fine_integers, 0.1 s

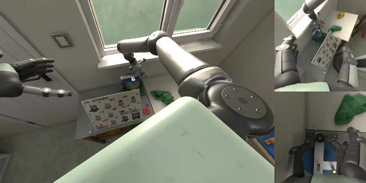R 616 -404 212, -12 -42 -90, -98 19 5, 19, tips 0 -20 144, 23 79 144, 0 17 146, -23 78 145. L 457 87 586, 23 -78 -58, -97 -15 -18, 126, tips 0 76 145, 23 -74 147, 0 -74 147, -23 -74 147. Base. Camera 115 -37 837, 46 -30 -84, -54 -84 0
61650,-40375,21198,17571,-21062,3519,1932,0,-1981,14397,2303,7886,14449,0,1721,14570,-2303,7751,14512,45704,8747,58569,17824,-16751,10776,12610,0,7575,14486,2303,-7409,14653,0,-7409,14653,-2303,-7409,14653,0,0,0

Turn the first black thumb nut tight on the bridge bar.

61590,-40538,21356,17754,-20923,3619,476,0,-1381,14147,2303,7893,14446,0,821,14220,-2303,7762,14503,45717,8765,58564,17826,-16755,10777,12610,0,7576,14485,2303,-7410,14652,0,-7410,14652,-2303,-7410,14652,3,8,4
